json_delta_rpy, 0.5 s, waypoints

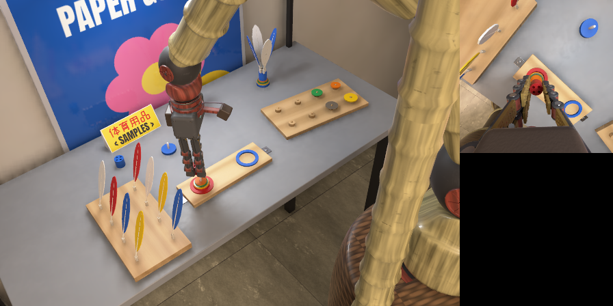R 499 303 86, 0 0 -100, 88 -47 0, 23. Base. Camera -275 441 873, 69 -20 -70, -34 -94 -7

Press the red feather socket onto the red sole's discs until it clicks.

{"arm": {"position": {"x": -1.0, "y": -2.4, "z": -17.1}, "rotation": {"roll": -0.1, "pitch": 0.1, "yaw": 0.0}, "grip": 0.10}, "base": {"forward": 0.0, "left": 0.1, "turn_left": 0.0}}
